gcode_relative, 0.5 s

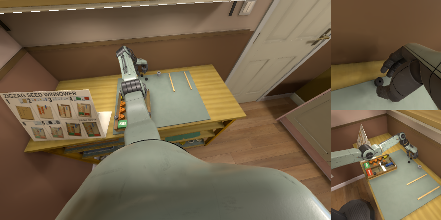R 898 -101 51, 0 0 -100, 57 -82 0, 35, tips 20 29 149, 31 82 150, 8 83 150, -13 48 80. Base. Head -20 57. Camera 96 -24 661, 52 -19 -84, -34 -94 0

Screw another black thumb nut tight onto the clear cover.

G91 G1 X0.5 Y0.6 Z-19.2 A0.0 B0.0 C-0.2 S17.2
M100 (thumb) 0.2 5.5 0.1
M100 (index) 0.0 -9.4 0.1
M100 (middle) 0.0 -9.4 0.1
